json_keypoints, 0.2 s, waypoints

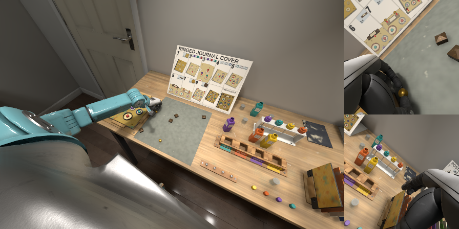R 400 -304 230, 0 0 -100, 100 0 0, 96, tips 15 -12 123, 21 106 124, 4 106 125. L 479 404 -1, 0 0 -100, -100 -4 0, 10, tips 17 -29 106, 18 -65 108, 6 -44 74. Base. Head 34 51. Camera 117 43 599, 52 35 -78, 56 -83 0
{"right": {"points": [400.2, -304.2, 349.8, 342.0, -304.4, 229.9, 458.0, -304.3, 229.6], "thumb": [15.0, -12.0, 123.1], "index": [21.2, 105.6, 124.3], "middle": [4.0, 106.3, 125.3]}, "left": {"points": [478.9, 404.5, 119.5, 464.4, 403.4, -0.6, 494.6, 404.6, -0.5], "thumb": [17.2, -28.9, 106.2], "index": [17.6, -64.7, 107.7], "middle": [6.2, -43.6, 73.9]}, "base": [0.0, 0.0, 0.000], "head": [0.594, 0.889]}

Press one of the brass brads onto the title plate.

{"right": {"points": [400.2, -304.1, 349.6, 342.1, -304.3, 229.7, 458.1, -304.2, 229.6]}, "left": {"points": [479.2, 405.1, 118.6, 467.2, 404.2, -1.4, 492.2, 405.2, -1.3], "thumb": [18.0, -32.0, 106.1], "index": [17.6, -59.7, 107.6], "middle": [6.2, -43.5, 75.0]}, "base": [-0.3, 0.3, 0.000], "head": [0.583, 0.890]}
